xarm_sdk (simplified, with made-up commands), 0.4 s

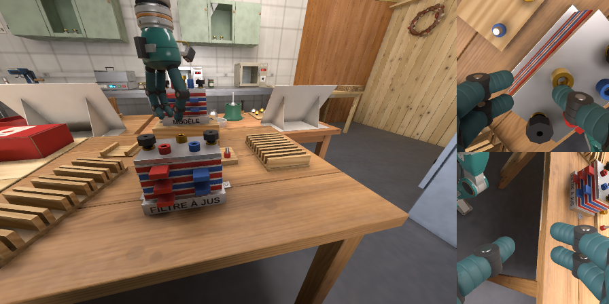R 296 -223 280, -10 73 -68, 55 61 57, 30, tips 0 -24 145, 12 23 147, -12 23 146. L 434 316 182, 0 -1 -100, -19 -98 1, 33, tips 0 25 146, 12 -24 147, -12 -24 147. Base. Head 28 27. Camera 189 43 256, 79 42 -45, 47 -88 0
right.set_servo_cartesian([296.1, -223.5, 280.4, 140.0, -27.6, 159.2])
right.set_gripper_position(201)
right.move_thumb(0.0, -24.2, 145.3)
right.move_index(11.5, 22.6, 146.7)
right.move_middle(-11.5, 22.9, 146.4)
left.set_servo_cartesian([434.0, 316.3, 182.3, 179.7, -0.1, -11.1])
left.set_gripper_position(220)
left.move_thumb(0.0, 25.3, 145.7)
left.move_index(11.5, -24.4, 146.6)
left.move_middle(-11.5, -24.3, 146.7)
base.move(0.0, 0.0, 0.0)
head.move(27.8, 26.7)

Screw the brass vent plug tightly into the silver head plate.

right.set_servo_cartesian([296.2, -223.3, 280.8, 140.0, -27.5, 159.2])
right.set_gripper_position(202)
right.move_thumb(0.0, -23.7, 145.3)
right.move_index(11.5, 22.7, 146.7)
right.move_middle(-11.5, 22.9, 146.3)
left.set_servo_cartesian([466.4, 313.7, 170.4, 179.7, -0.2, 29.6])
left.set_gripper_position(222)
left.move_thumb(0.0, 25.4, 145.4)
left.move_index(11.5, -24.3, 146.7)
left.move_middle(-11.5, -24.7, 146.8)
head.move(27.6, 26.5)
